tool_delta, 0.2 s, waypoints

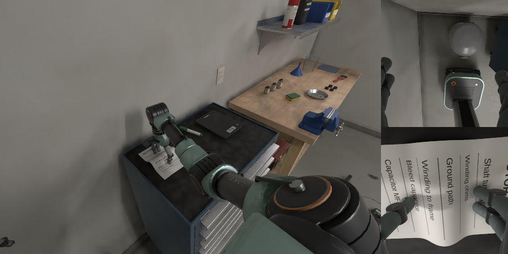R -126 626 589, -1 100 1, -70 -1 72, 75, tips 0 -47 145, 12 44 146, -12 45 146. L -595 613 169, 0 100 0, 70 0 71, 126, tips 0 75 145, 12 -74 147, -12 -74 147. Camera 1602, 0 62 79, 100 0 0

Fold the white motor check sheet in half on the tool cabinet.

R500500504501500500470t500514501i500482500m500481500 L501501501
